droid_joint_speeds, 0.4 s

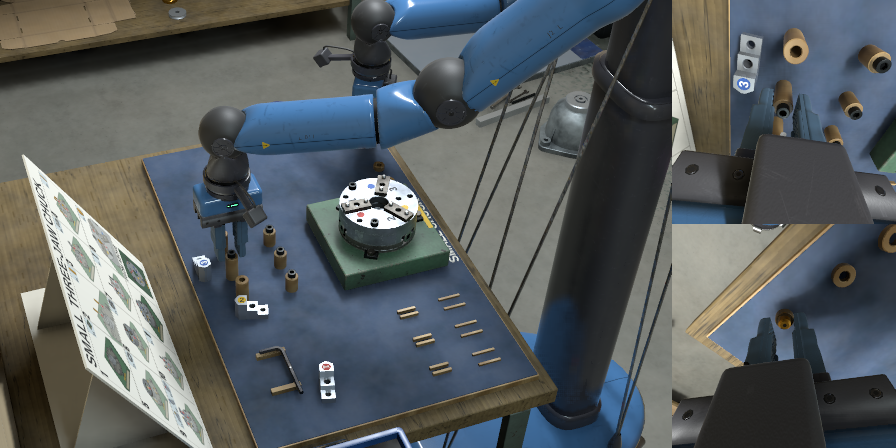R joints 4 -27 118 0 -92 -154, 269 -229 50, 0 0 -100, 49 87 0, 20. L joints -21 36 46 0 -82 -68, 596 14 69, 0 0 -100, -100 0 0, 22. Torso joints 828. Base. Camera 933 1249 1250, -29 -69 -66, -93 35 4

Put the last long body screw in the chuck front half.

[0.00, 0.00, 0.00, 0.00, 0.00, 0.00, 0.79, 0.00, 0.01, -0.02, 0.00, 0.01, 0.00, 1.00, 0.000, 0.000, 0.000, 0.000]
